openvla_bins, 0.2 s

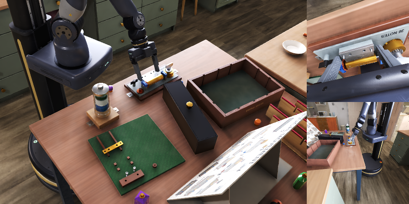R -21 -123 1318, 25 89 39, 77 -43 48, 83. Base. Camera 1745, 5 -70 -72

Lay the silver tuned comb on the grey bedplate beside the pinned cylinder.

128 128 128 128 128 128 208 128 128 128
